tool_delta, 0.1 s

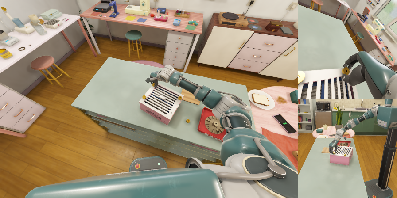R 36 604 501, -2 100 0, -40 -1 92, 19, tips 14 28 124, 24 62 125, 6 62 125, -10 42 58, -22 41 52. Base. Head -5 58. Camera 738, 0 85 53, 100 0 0

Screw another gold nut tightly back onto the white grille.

R499500501501499551485t504507498i499498500m500495498r500501499l501500500 B500500500 E501499
